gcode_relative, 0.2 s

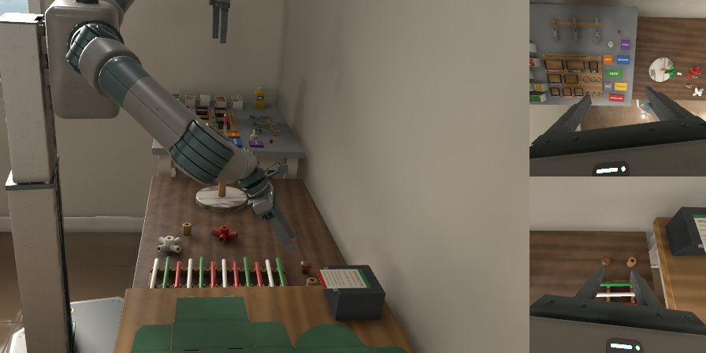R 559 -387 124, 52 -18 -83, -33 -94 0, 60. L 534 490 551, 0 0 -100, 0 -100 0, 128. Base. Camera 82 -1501 803, 30 87 -38, 95 -30 8

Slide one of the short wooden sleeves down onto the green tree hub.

T1 G91 G1 X7.7 Y-28.8 Z-22.8 A-0.1 B-0.6 C-3.8 S60.1
